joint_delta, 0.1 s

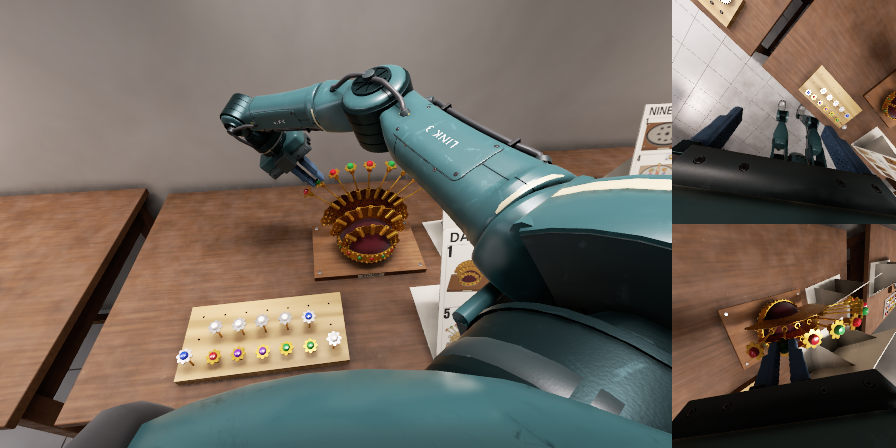R joints 91 17 -117 44 -94 105 -127, 561 -322 238, -30 -56 -77, -38 -67 64, 14. L joints 123 41 -98 92 -65 103 -128, 450 201 484, 0 0 -100, 0 -100 0, 110. Torso joints 459. Base. Head -36 46. Camera 95 -47 638, 57 -41 -72, -58 -81 0

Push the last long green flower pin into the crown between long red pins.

R499502500500500498498486 L500499500499500500500500 B500500500 E501500
